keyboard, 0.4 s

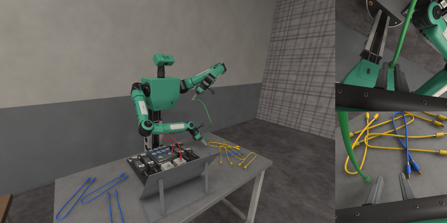R 326 632 1192, 70 71 -6, -1 -8 -100, 32. L 221 272 1294, -51 82 27, -46 0 -89, 13. Base. Camera 706, 0 29 96, 100 -1 0

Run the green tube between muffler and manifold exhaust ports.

R> a10 r2 w29 i5 q2 j2 L> x13
